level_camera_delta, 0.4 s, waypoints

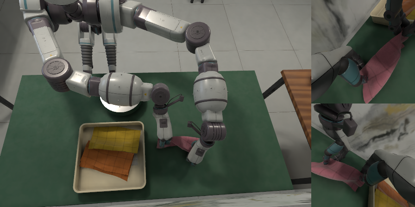R 91 935 244, 1 99 -16, 6 -16 -99, 0, tips 22 51 152, 28 69 154, 6 64 152. L 247 1017 204, 10 96 28, 32 -29 90, 26, tips 21 -35 153, 30 -81 154, 6 -82 155. Base. Camera 1850, 5 90 42, 100 -5 0

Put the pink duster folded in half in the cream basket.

R500500500t503525489i501481492m500496498 L500501498497500501474t503472491i499518494m500510497 B500500500
